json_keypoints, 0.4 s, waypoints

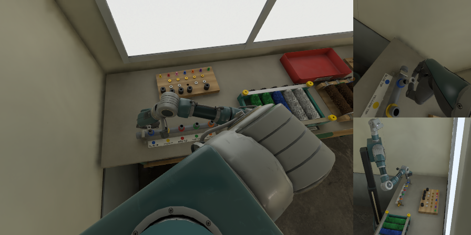R 362 -58 123, 1 -1 -100, 54 84 0, 7, tips 17 30 106, 18 62 108, 6 44 68, -10 41 60, -21 41 55. Base. Head -34 66. Camera 101 -38 754, 34 -23 -91, -57 -82 0
{"arm": {"points": [360.8, -56.6, 242.9, 354.8, -69.4, 122.9, 369.5, -46.2, 122.9], "thumb": [17.3, 30.5, 106.4], "index": [18.1, 61.6, 107.7], "middle": [6.3, 44.2, 67.9], "ring": [-9.6, 41.1, 60.5], "little": [-21.5, 40.6, 54.6]}, "base": [0.0, 0.0, 0.000], "head": [-0.602, 1.151]}

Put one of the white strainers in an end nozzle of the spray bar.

{"arm": {"points": [359.8, -53.7, 235.7, 354.5, -65.4, 115.7, 368.0, -44.2, 115.7], "thumb": [16.8, 31.0, 106.0], "index": [19.0, 58.6, 107.2], "middle": [6.3, 44.3, 67.9], "ring": [-9.7, 41.2, 60.4], "little": [-21.2, 40.6, 54.6]}, "base": [-0.2, 0.0, 0.000]}
